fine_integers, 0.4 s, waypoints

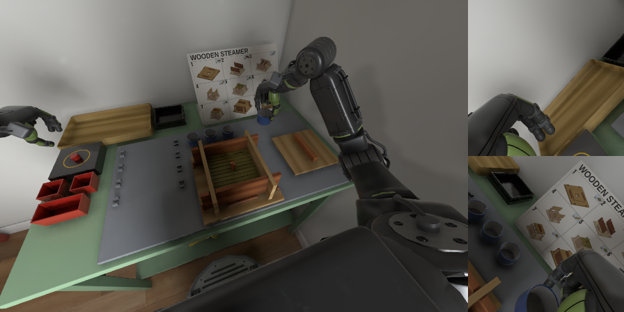R 503 -279 183, 0 -1 -100, 95 31 0, 30, tips 15 15 124, 15 77 125, 6 45 63, -10 43 56, -22 42 51. L 592 359 194, 32 8 -94, -93 19 -30, 32, tips 15 -23 125, 24 -71 125, 6 -70 125, -10 -40 66, -22 -39 60. Base. Head -19 51. Camera 95 -25 520, 60 -21 -77, -33 -94 0
50326,-27883,18318,18457,25361,-136,3033,1520,1529,12420,1484,7666,12521,603,4459,6293,-1001,4318,5584,-2188,4169,5070,59226,35911,19351,-18130,21662,-2083,3192,1458,-2343,12468,2365,-7053,12545,580,-7017,12471,-999,-4023,6571,-2155,-3869,5986,0,0,0,-3345,8823

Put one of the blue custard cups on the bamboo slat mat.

45487,-20554,18423,14522,27844,-132,1563,1621,3385,12120,1673,5766,12221,603,4410,6328,-1040,4276,5582,-2141,4145,5091,59218,35897,19372,-18126,21660,-2080,3235,1463,-2347,12472,2360,-7103,12506,582,-7080,12479,-1004,-4031,6529,-2108,-3917,5949,5,-1,1,-3329,8822
